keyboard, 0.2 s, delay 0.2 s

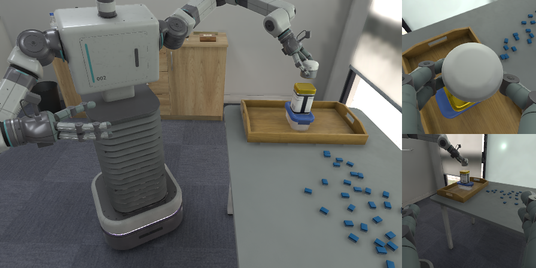R -249 315 539, 85 7 53, 53 -2 -85, 126, tips 0 -75 146, 12 74 147, -12 74 147. L 440 369 1019, 60 70 -38, -53 0 -85, 54, tips 0 39 145, 12 -31 146, -12 -33 147. Camera 1383, 0 56 83, 100 -1 0

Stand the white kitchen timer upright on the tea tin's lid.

L> d1 f4 x15
